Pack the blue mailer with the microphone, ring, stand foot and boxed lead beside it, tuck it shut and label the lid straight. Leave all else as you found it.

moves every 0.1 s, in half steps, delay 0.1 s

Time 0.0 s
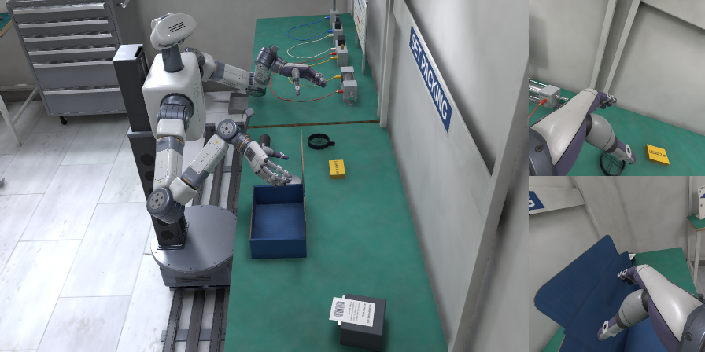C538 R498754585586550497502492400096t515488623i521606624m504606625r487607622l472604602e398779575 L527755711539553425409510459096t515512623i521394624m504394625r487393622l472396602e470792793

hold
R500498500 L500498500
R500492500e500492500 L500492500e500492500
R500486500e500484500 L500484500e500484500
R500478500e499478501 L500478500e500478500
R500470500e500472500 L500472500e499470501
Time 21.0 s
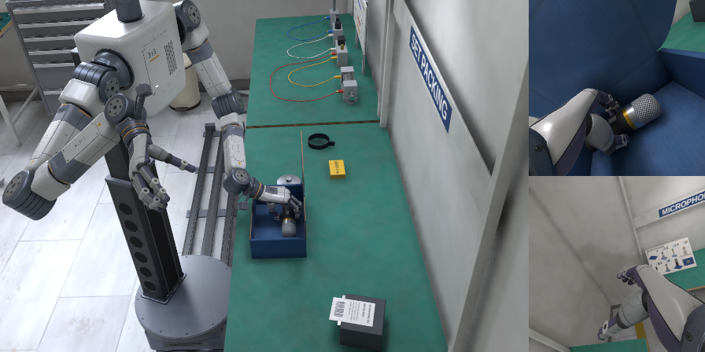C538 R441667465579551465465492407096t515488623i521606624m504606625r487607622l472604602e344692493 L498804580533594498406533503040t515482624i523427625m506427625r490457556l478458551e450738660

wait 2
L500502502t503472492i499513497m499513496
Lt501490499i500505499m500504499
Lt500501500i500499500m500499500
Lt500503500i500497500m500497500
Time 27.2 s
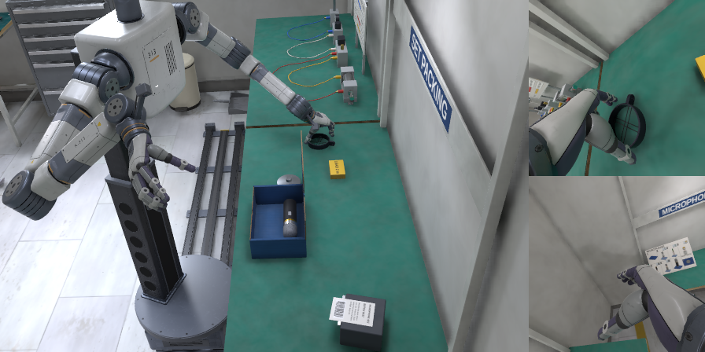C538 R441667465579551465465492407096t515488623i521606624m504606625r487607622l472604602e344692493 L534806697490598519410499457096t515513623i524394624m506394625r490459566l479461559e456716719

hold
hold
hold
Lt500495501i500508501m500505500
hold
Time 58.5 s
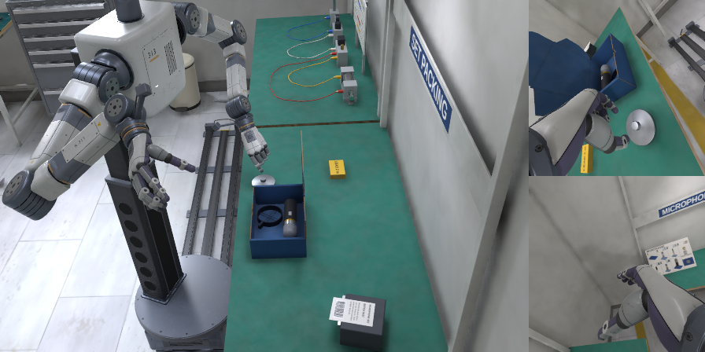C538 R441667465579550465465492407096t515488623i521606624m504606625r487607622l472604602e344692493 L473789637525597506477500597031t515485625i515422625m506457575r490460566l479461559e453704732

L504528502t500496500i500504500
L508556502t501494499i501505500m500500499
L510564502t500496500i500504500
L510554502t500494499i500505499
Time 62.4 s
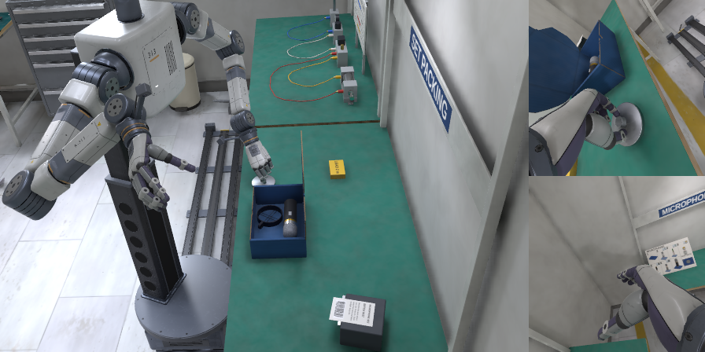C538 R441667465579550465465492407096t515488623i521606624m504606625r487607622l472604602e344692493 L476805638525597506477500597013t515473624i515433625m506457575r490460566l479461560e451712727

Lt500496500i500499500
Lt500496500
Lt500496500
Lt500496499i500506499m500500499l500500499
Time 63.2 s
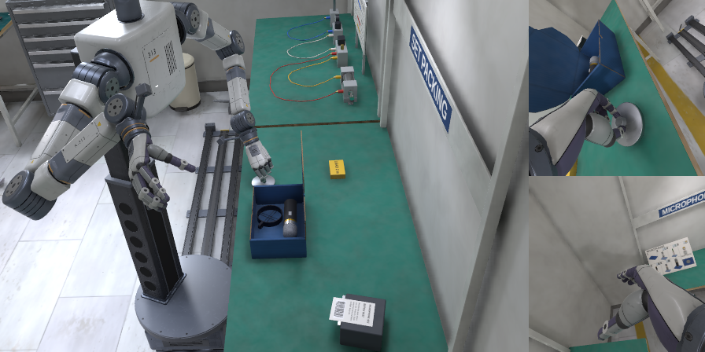C538 R441667465579550465465492407096t515488623i521606624m504606625r487607622l472604602e344692493 L476806638525597506477500597005t515466624i515436625m507457572r490460563l479461558e451712727

Lm500500497r500500497
Lm500500497r500500497l500500498
Lm500500497r500500497l500500498
L500496500
L502482500t503470486m500500497r500499497l500499498
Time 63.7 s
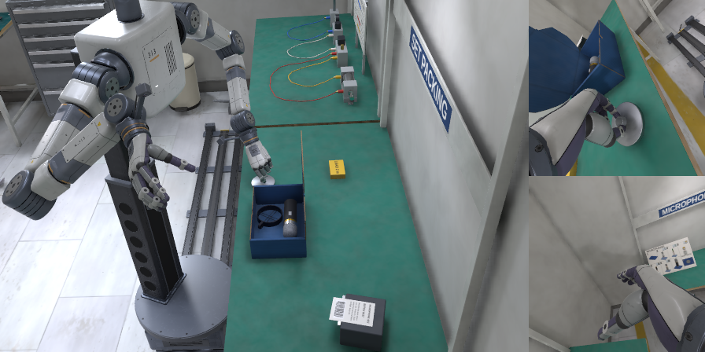C538 R441667465579550465465492407096t515488623i521606624m504606625r487607622l472604602e344692493 L476806638525597506477500597005t516466623i515436625m507456567r490460559l479460554e451712727

L502464500
L500436496m500500497l500499498
L502414492
L509412472500504500500m500499498r499499499l500499499
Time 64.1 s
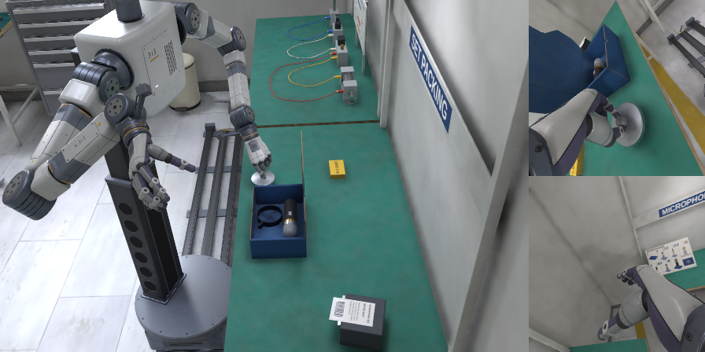C538 R441667465579550465465492407096t515488623i521606624m504606625r487607622l472604602e344692493 L476798638525597506477500597005t516466623i515436625m507456565r490459557l479459552e453708729

L513424445500506500500
L518440423500508500500
L522452411500510500500t502470486i506532485m500499500r500498499e551524444
L522462405500510500500
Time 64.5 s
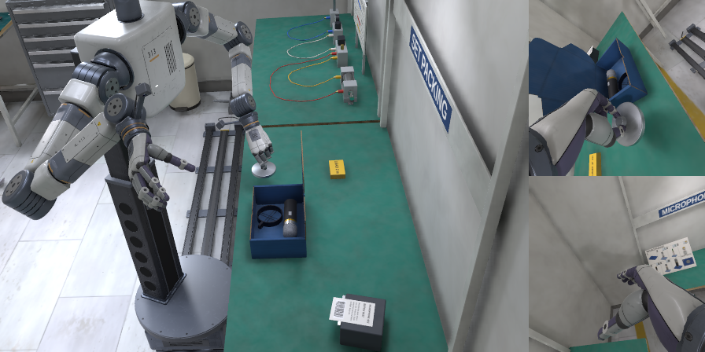C538 R441667465579550465464492407096t515488623i521606624m504606625r487607622l472604602e344692493 L479781625526597504482500598005t516466623i515436625m507455563r490458556l478458551e463707723

L519470401500508500500
L513478397500510502500
L509482397500510500500
L507488398500510500500
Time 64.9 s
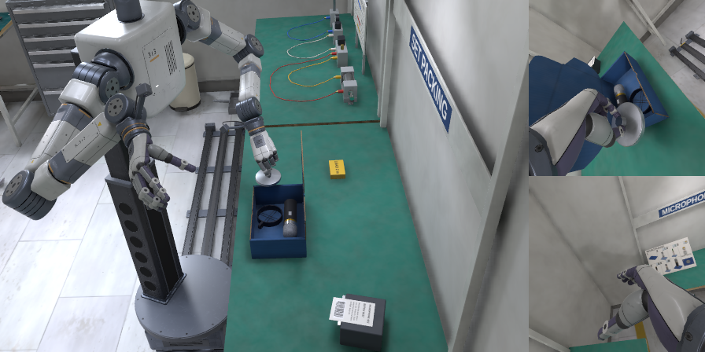C538 R441667465579551465464492407096t515488623i521606624m504606625r487607622l472604602e344692493 L482776607525597503488500599005t515466623i516436625m507455563r490457556l478458551e470713711

L505492396498510500500
L505494396498510500500
L503496396500510500500
L501496396500510500500
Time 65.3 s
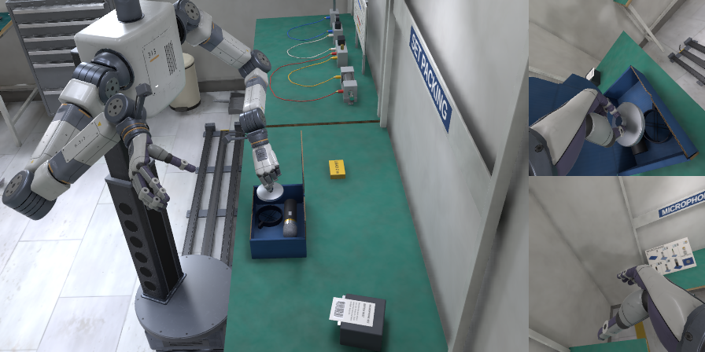C538 R441667465579551465464492407096t515488623i521606624m504606625r487607622l472604602e344692493 L484774585525597501495500600005t515466623i516436625m507455563r490457556l478458551e475720691

L501502400498510500500e515504403
L502522420498508498500
L501540444500506498500
L499534472
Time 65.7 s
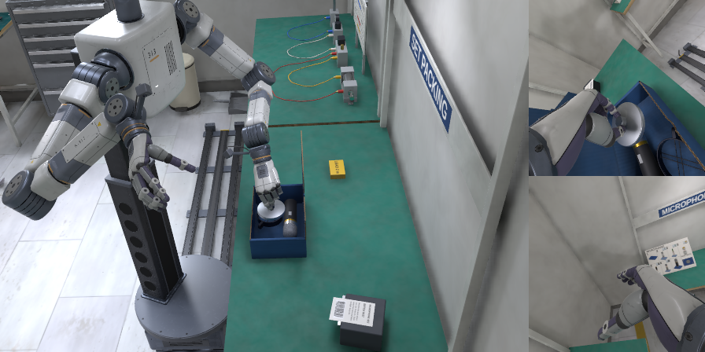C538 R441667464579551465464492407096t515488623i521606624m504606625r487607622l472604602e344692493 L484776564526597499502500600005t515466623i516436625m507455563r490457556l478458551e478721671

hold
L500500502498500500500
hold
hold
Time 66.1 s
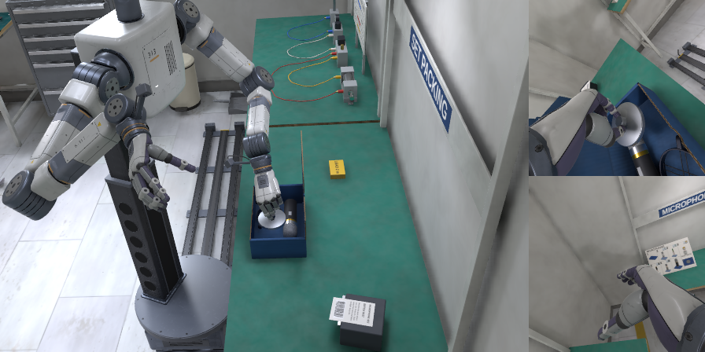C538 R441667465579550465465492407096t515488623i521606624m504606625r487607622l472604602e344692493 L484780561526597499504500600005t515466623i516436625m507455563r490457556l478458551e477722667

L494530498t504470486
L490562496
L486574497
L488566495
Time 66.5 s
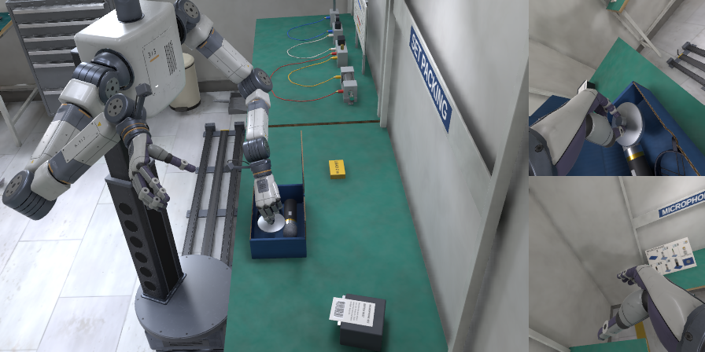C538 R441667465579551465465492407096t515488623i521606624m504606625r487607622l472604602e344692493 L483789560526597499504500600005t515466623i516436625m507455563r490457556l478458551e473726665

L490560494
L492556496
L494544498
L494532500
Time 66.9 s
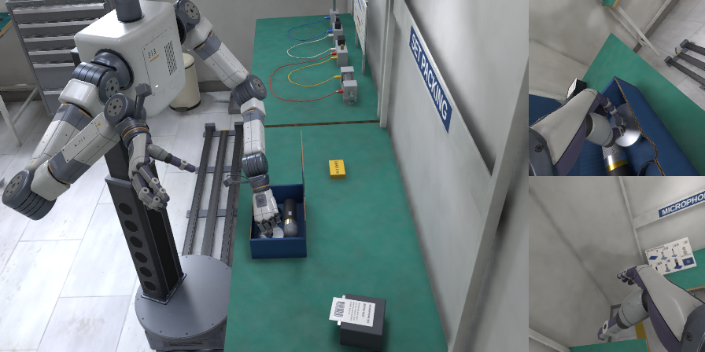C538 R441667465579551465464492407096t515488623i521606624m504606625r487607622l472604602e344692493 L481800559526597499504500600005t515466623i516436625m507455563r490457556l478458551e469728662

L496514498
hold
hold
hold
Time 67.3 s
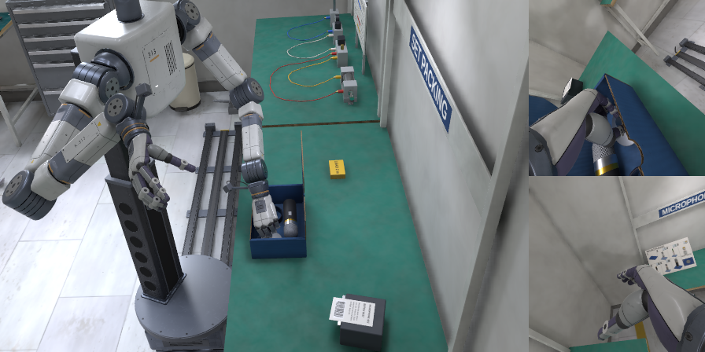C538 R441667465579550465465492407096t515488623i521606624m504606625r487607622l472604602e344692493 L480805559526597499504500600005t515466623i516436625m507455563r490457556l478458551e467729661

L500500500t502484494i502517494
Lt501500500i500501500
Lt500502500i500498500
Lt500503500i501496500
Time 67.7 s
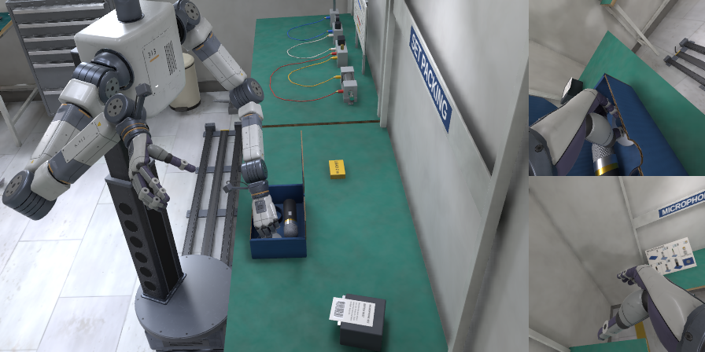C538 R441667465579550465465492407096t515488623i521606624m504606625r487607622l472604602e344692493 L480805559526597499504500600009t516468624i515434625m507455563r490457556l478458551e467729661

hold
Li500498500
Lt500504500i500501500m500501503r500501502l500501502
Lt499505500i499501500m500501506r500504503l500501504
Lr500501505l500501503
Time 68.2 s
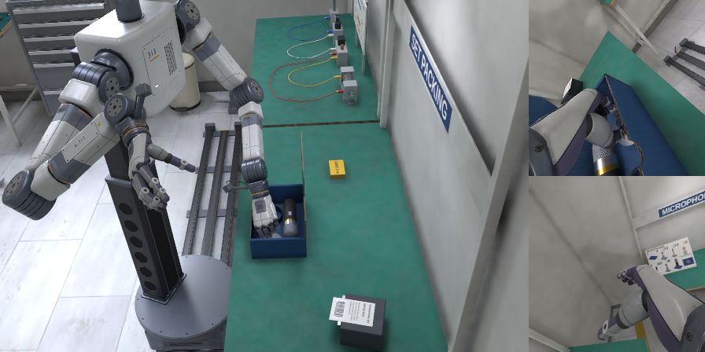C538 R441667465579550465465492407096t515488623i521606624m504606625r487607622l472604602e344692493 L480804559526597499504500600012t515470624i516432625m507455563r490457556l478459552e467729661

Lt500502501m499500506r500501503l501502503
L502490502i499499501m499500502r500499505l501502503
L504474502m500500502r500501505l501501504
L508448504m500500502
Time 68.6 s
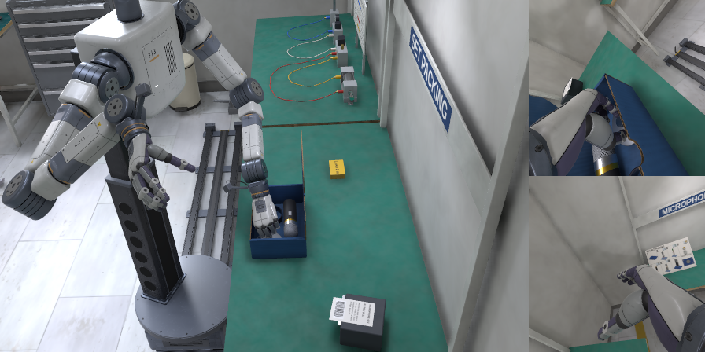C538 R441667465579550465465492407096t515488623i521606624m504606625r487607622l472604602e344692493 L481804559526597499504500600016t515474624i515432625m506456570r490459561l478461556e468729661

L512420505i500501500r500500502e535476522
L512402507m500500502r500500501l500500501e543468522
L512394507m500500502r500500501
L510418506m500500502
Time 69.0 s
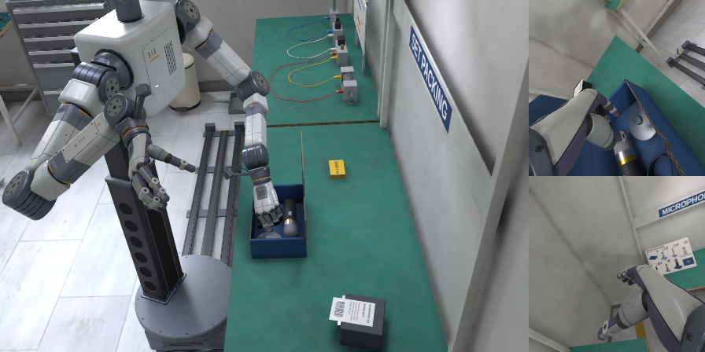C538 R441667465579550465465492407096t515488623i521606624m504606625r487607622l472604602e344692493 L483788560526596499504501600016t515474625i515431626m506456572r490460565l479461559e474725666

L506460504
hold
hold
hold
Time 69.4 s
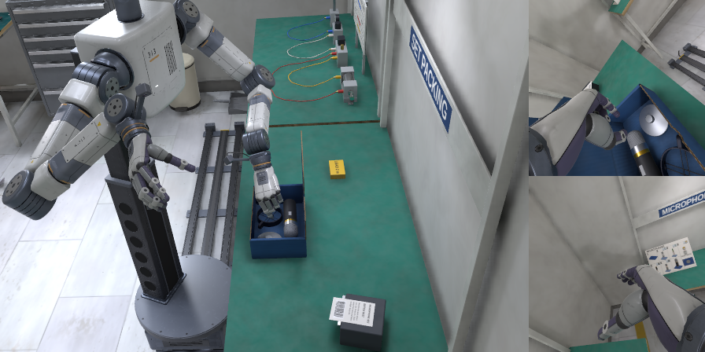C538 R441667465579550465465492407096t515488623i521606624m504606625r487607622l472604602e344692493 L484778561526597499504500600016t515474625i515431626m506456574r490460566l478461559e478722668

L502498544496486504500t500511500i500490500
L504496590492472508500t500523500i500478500
L505496614490464510500t500523500i500478500
L503494614490464510500i500486499
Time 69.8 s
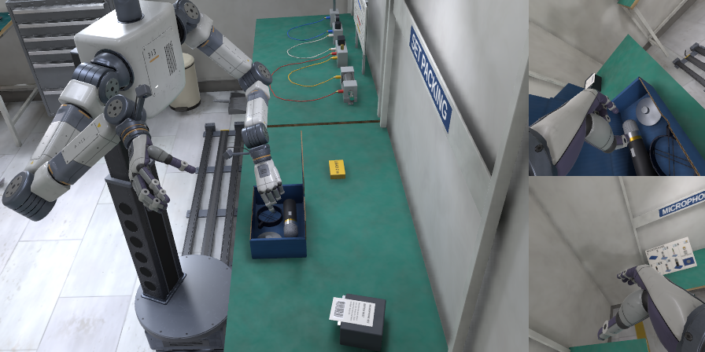C538 R441667464579551466465492407096t515488623i521606624m504606625r487607622l472604602e344692493 L485777573522597499491504599038t515489625i515417626m506456574r490460566l478461559e475723677

L503494612490466510500
L505494610490466510500
L505496608490466510500
L505496608490466510500
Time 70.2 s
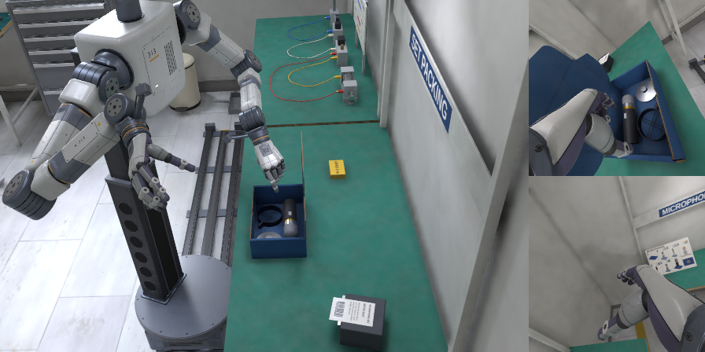C538 R441667465579550466465492407096t515488623i521606624m504606625r487607622l472604602e344692493 L485776596515599496465509593052t515499625i515408625m506456574r490460566l478461559e466722701

L509496608490464510500e460458594
L515496601490464510500
L525496595490464510500
L532498587490466510500
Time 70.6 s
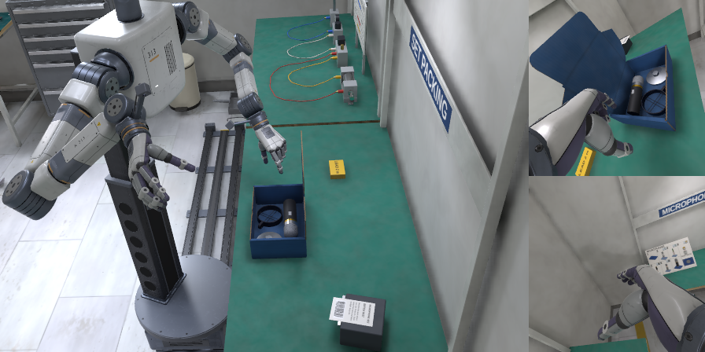C538 R441667465579550466465492407096t515488623i521606624m504606625r487607622l472604602e344692493 L487775618509599491442512580052t515499625i515408625m506456574r490460566l478461559e457714721

L546498580490466510500
L562498579491464512500
L579500570491464512500
L591502558490466510500
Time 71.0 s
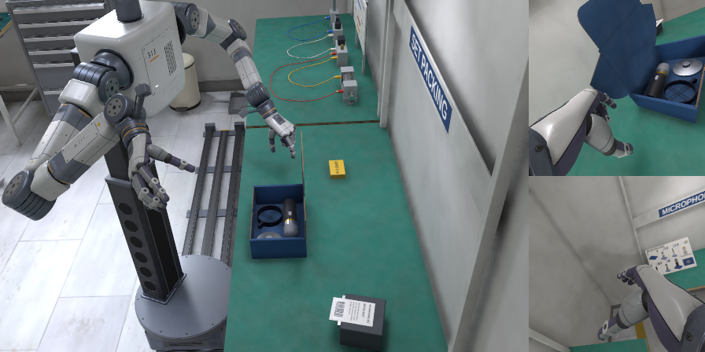C538 R441667465579550465465492407096t515488623i521606624m504606625r487607622l472604602e344692493 L500774637503599485420511559052t515499625i515408625m506456574r490460566l478461559e453702733

L598508549490466508500
L600514543492466508500
L598524537492466510500
L594530532490466510500
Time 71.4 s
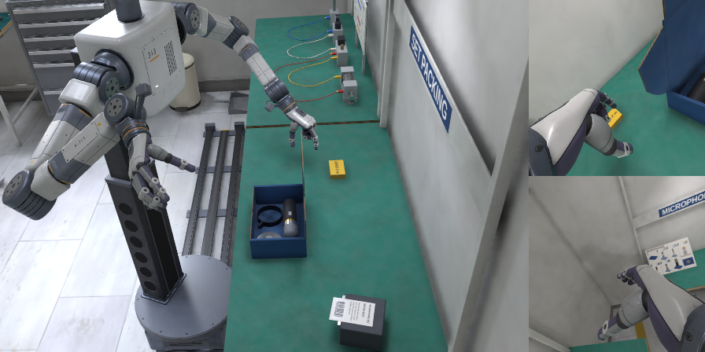C538 R441667465579550465465492407096t515488623i521606624m504606625r487607622l472604602e344692493 L519776645501598480409509540052t515499625i515408625m506456574r490460566l478461559e455702732

L590538530490466510500e522526467
L589542528490464510500
L589550526490464508500
L583550522492468508500
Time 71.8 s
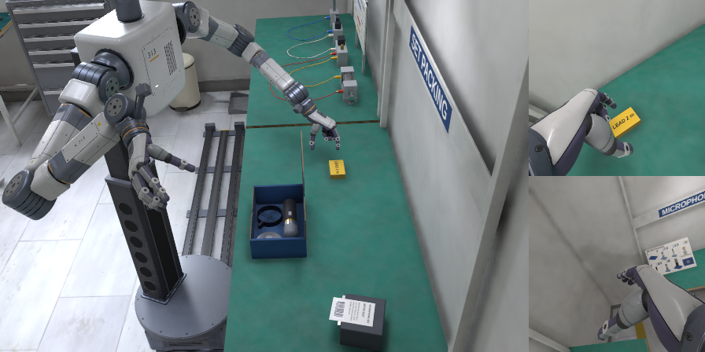C538 R441667465579550465464492407096t515488623i521606624m504606625r487607622l472604602e344692493 L538785651498596472401503515052t515499625i515408625m506456574r490460566l478461559e460707725

L553534514496480506500
L520512503498492502500
hold
hold
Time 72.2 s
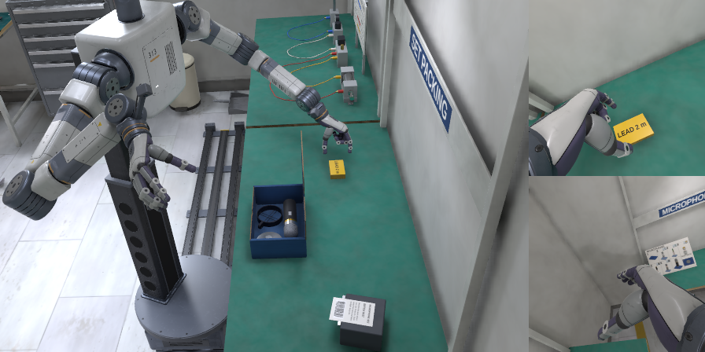C538 R441667465579551465465492407096t515488623i521606624m504606625r487607622l472604602e344692493 L547791653498595468400499503052t515499625i515408625m506456574r490460566l478461559e464712718

hold
L500530494t500498500i500503500
L501560488t500492501i500509501m500500499r500500499l501499499
L499568486t500497500i500504500m500501500r499500500l501500500
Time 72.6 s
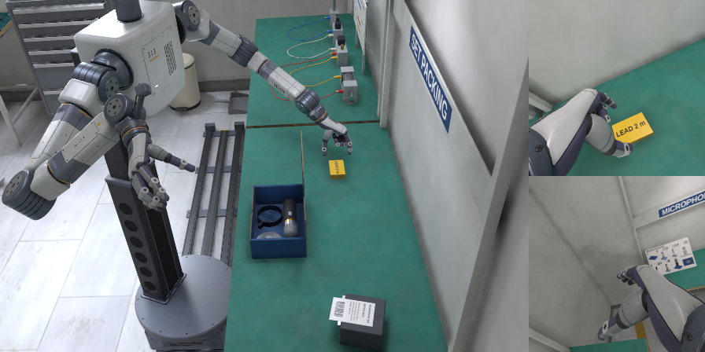C538 R441667465579550465465492407096t515488623i521606624m504606625r487607622l472604602e344692493 L547795653499595469400499503051t515498625i515409625m506456574r490460566l478461559e464713716

L499560486t501491500i501509500m500500498r500500498l500500499
L498546490t500502499i500496499m500500501r500500501l500500501
L500534494i500495500
L502516498500498498500r500500501
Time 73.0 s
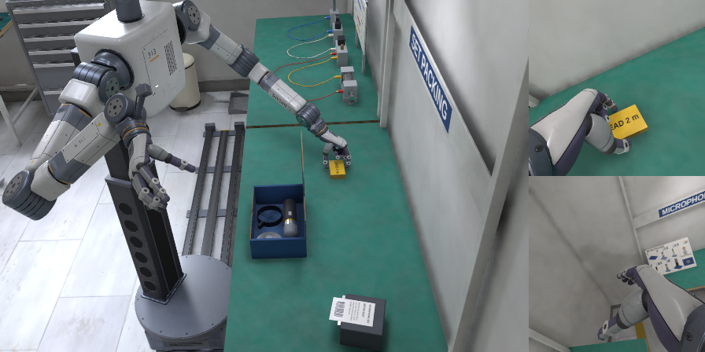C538 R441667465579551465465492407096t515488623i521606624m504606625r487607622l472604602e344692493 L547806650498595469400499503043t515493625i515414625m506456573r490460565l479461559e464720708

L500506498
Lt500501500
hold
hold
Lt500494500i500504500
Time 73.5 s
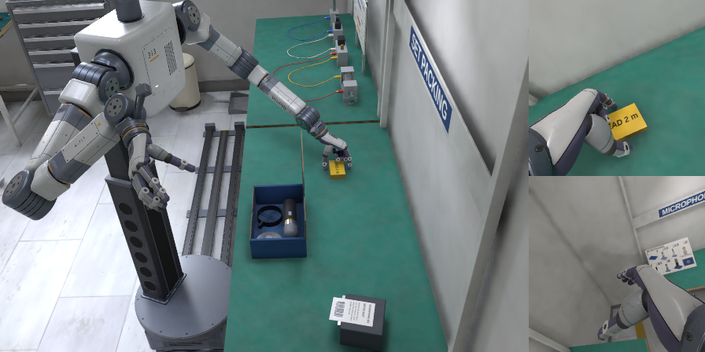C538 R441667465579550465465492407096t515488623i521606624m504606625r487607622l472604602e344692493 L547807650500595469400500502049t515497624i515410626m506456574r490460566l479461560e463721706

hold
Li500504500
Lt500495500i500504500
Lt500496500i500504500
Lt500496500i500504500
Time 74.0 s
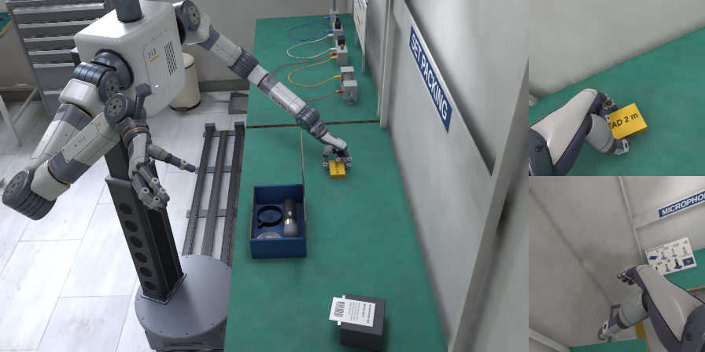C538 R441667465579550465465492407096t515488623i521606624m504606625r487607622l472604602e344692493 L547807650499595469400500502040t515490624i515415626m506456574r490460566l479461560e463721706

Lt500497500i500504500
Lt500497500i500505500
Lt500496500i500505500
Lt500498500i500502500
Lt501494499i501506499m500500498r500500498l500500498
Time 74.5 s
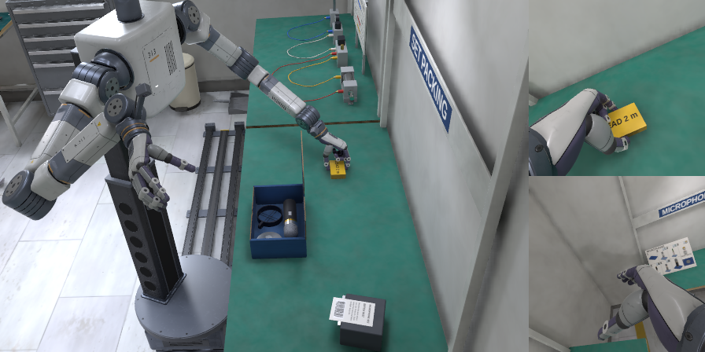C538 R441667465579550465465492407096t515488623i521606624m504606625r487607622l472604602e344692493 L547807650499595469400500502034t515487624i515420626m506456574r490460566l479461559e463721706

Lt501489499i501510499m500500497r500500497
Li501511499m500500497r500500497l501500497
Lt501487499i501512499m500500497r500500497
Lt500488499m500500497r500500497l501499497
L500500500m500500497r500500497
Lm500500497r500500497l500500498
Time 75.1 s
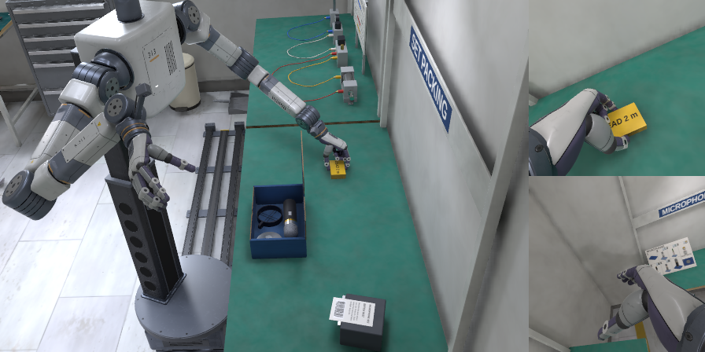C538 R441667465579550465465492407096t515488623i521606624m504606625r487607622l472604602e344692493 L547808650499595469400500502032t515485624i515421625m506456569r490460561l479460556e463721706

L500496500m500500497r500499497l500500498
L500480500
L500458500m500500497r500499498l500499498
L496432500e502470542
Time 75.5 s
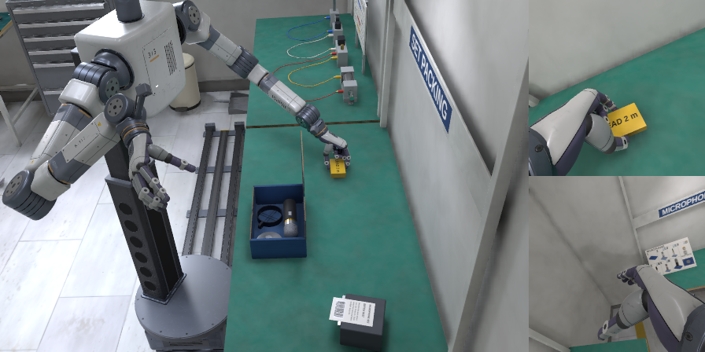C538 R441667465579551465465492407096t515488623i521606624m504606625r487607622l472604602e344692493 L547805650500595469400500502032t515485624i515421625m506456566r490459558l479460553e463721707

L486412499
L456416492500506500500t501488499m500499498r500499499l500499499
L425434486500512502500
L405454482500516502500
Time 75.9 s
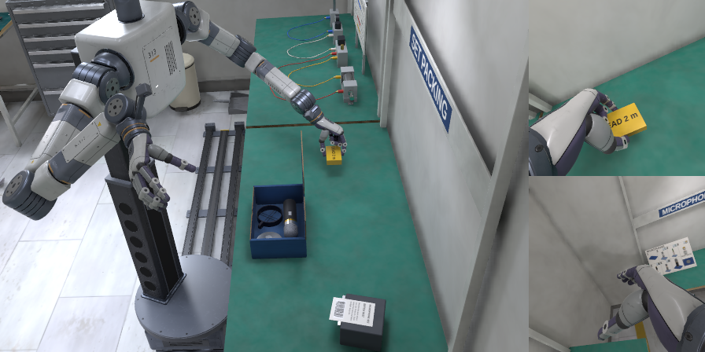C538 R441667465579550465465492407096t515488623i521606624m504606625r487607622l472604602e344692493 L540788649499595469400500505032t515485624i515421625m506456563r490459557l478459552e461714718

L397464481500516500500r499499499l500500499
L393470477500516500500
L397472475500516500500
L400474465498518502500
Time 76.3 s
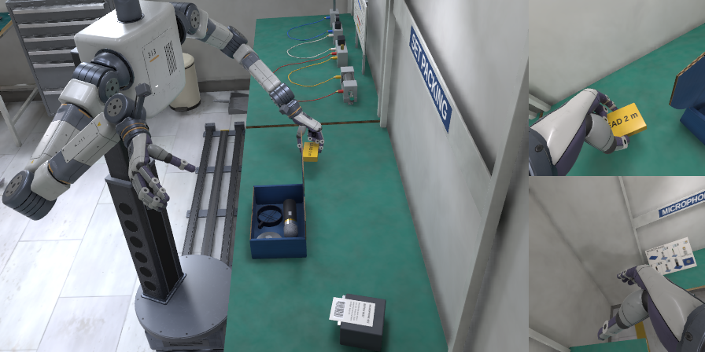C538 R441667465579550465465492407096t515488623i521606624m504606625r487607622l472604602e344692493 L519781644496595470401500516032t515485625i515421625m506455563r490458556l478458551e453709728

L404476450498518502500
L413480434500518500500e490516490
L424486419500518500500
L442492407500518500500
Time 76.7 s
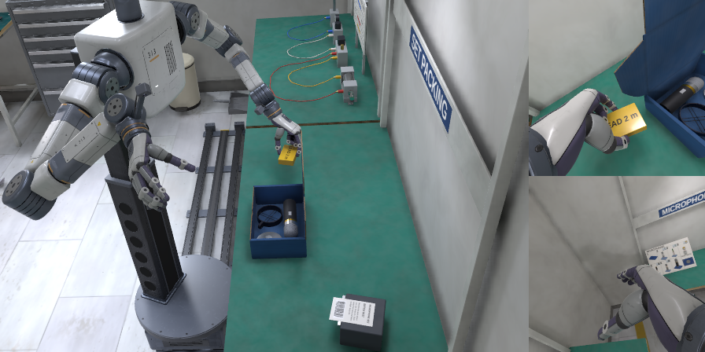C538 R441667465579550465464492407096t515488623i521606624m504606625r487607622l472604602e344692493 L499776633492595470404500528032t515485625i515421625m506455563r490458556l478458551e448709730

L455496398500518502500
L467500391500518502500
L473502389500516500500
L475502391500516500500e518550413
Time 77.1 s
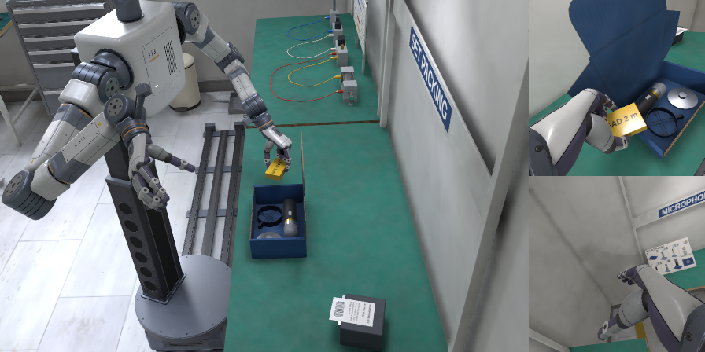C538 R441667465579551465464492407096t515488623i521606624m504606625r487607622l472604602e344692493 L490775611487595472408500540032t515485625i515421625m506455563r490458556l478458551e449721717

L475506393498514500500e518542413
L480528415500512500500
L485544439500508500500
L492534466
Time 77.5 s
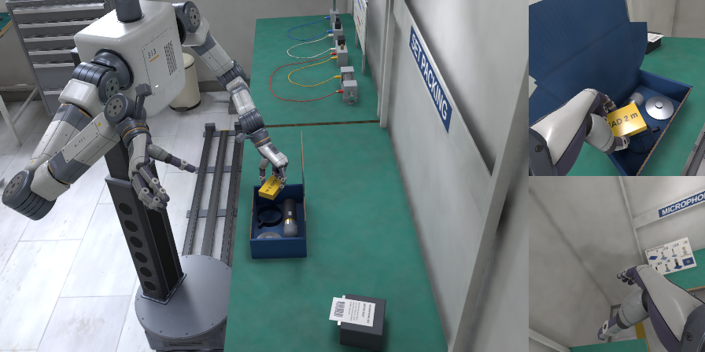C538 R441667464579551465464492407096t515488623i521606624m504606625r487607622l472604602e344692493 L485779592485595474413500549032t515485625i515421625m506455563r490458556l478458551e452731700

L498512490498502500500
hold
L500500502
hold
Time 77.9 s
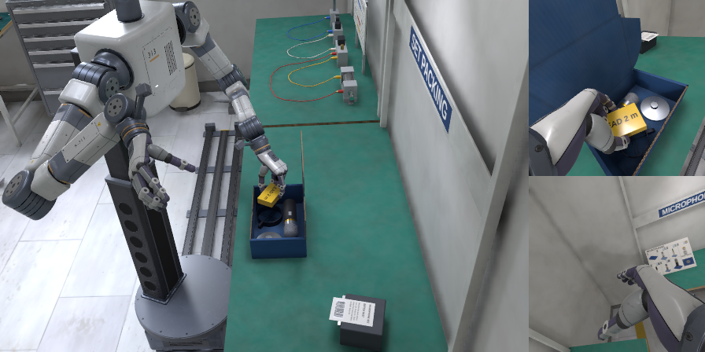C538 R441667465579550465465492407096t515488623i521606624m504606625r487607622l472604602e344692493 L485782589484595473414500550032t515485625i515421625m506455563r490458556l478458551e452733696

L500514500
L496536502t502488498r500499500
L494552502
L494554502
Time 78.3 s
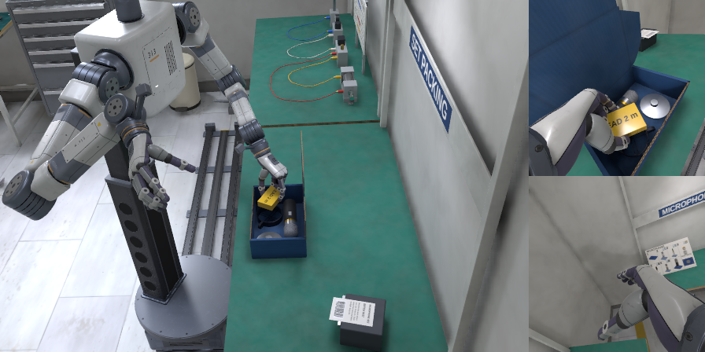C538 R441667465579551465465492407096t515488623i521606624m504606625r487607622l472604602e344692493 L484789589484595473413500550032t516485624i515421626m506455563r490457556l478458551e450734695

L494550502
L494546500
L496540498
L498528500
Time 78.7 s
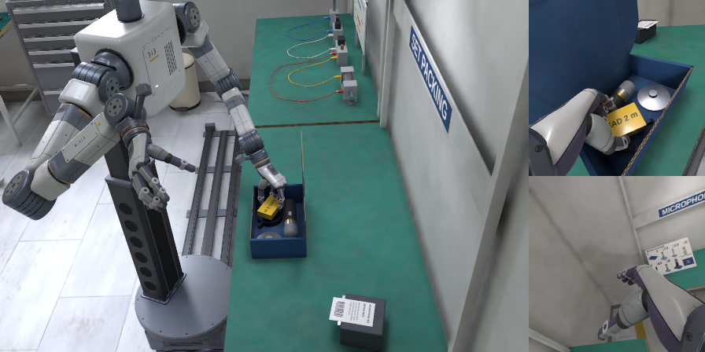C538 R441667465579550465465492407096t515488623i521606624m504606625r487607622l472604602e344692493 L483798589484595473414500550032t516485624i515421626m506455563r490457556l478458551e447735694

L498518502
hold
hold
hold
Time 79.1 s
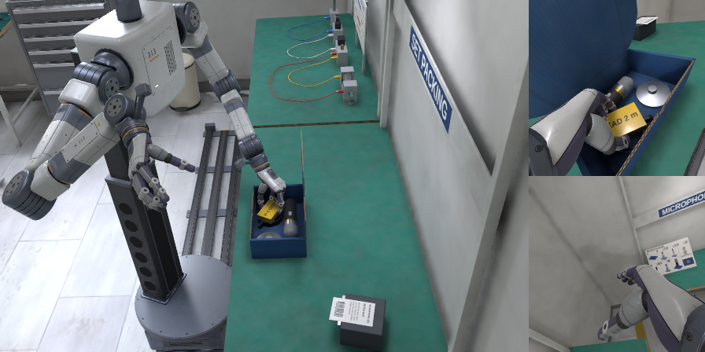C538 R441667465579550465465492407096t515488623i521606624m504606625r487607622l472604602e344692493 L483801589484595473413500550032t516485624i515421626m506455563r490457556l478458551e446736692

Lt500491499i501509499
Lt500497500i500503500
Lt500501500i500499500
Lt500503500i500497500
Lt500505500i500495500
Lt500505500i500495500m500501505r500502503l501501504
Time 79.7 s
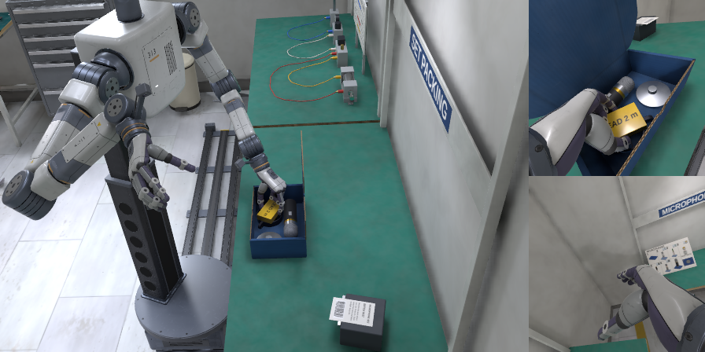C538 R441667465579550465465492407096t515488623i521606624m504606625r487607622l472604602e344692493 L483801589484595473413500550036t516488624i515418626m506455563r490457556l478458551e446736692

Lt499503500i500498500m500501506r500501503l500501503
Lm500500507r500502507l501502506
Lm500500506r500500504l500501503
Lm500500505r500500504l500500503
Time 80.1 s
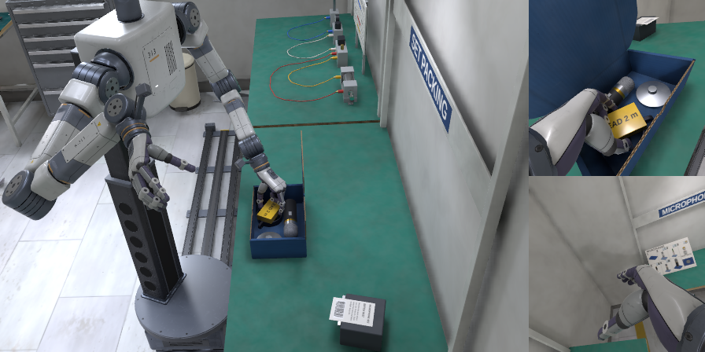C538 R441667465579550465465492407096t515488623i521606624m504606625r487607622l472604602e344692493 L483801589484595473413500550041t515491624i515415626m506456569r490459561l478460556e446736692

L500498500r500500502l500500502
L502478500m500500502r500500502e512494505
L504454500e519490511
L508426500r500501501l501500501e523486515
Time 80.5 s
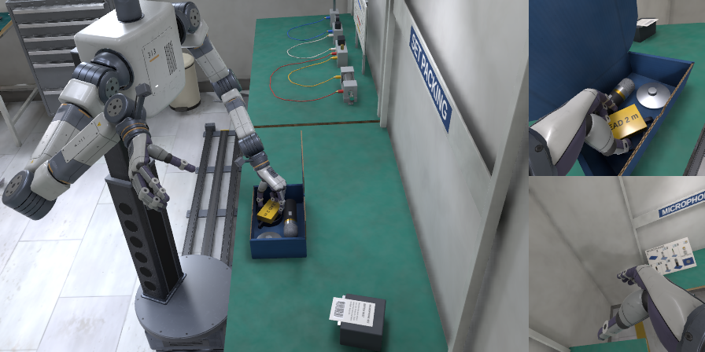C538 R441667465579550465465492407096t515488623i521606624m504606625r487607622l472604602e344692493 L483798589484595473413500550041t515491624i515415626m506456574r490459564l478461558e447735693

L508408500r500501501l501500501e525484517
L508398500498500500500e527484517
L504398502496500500500r500500501e523484517
L502396502492498498500r500500501e521484517
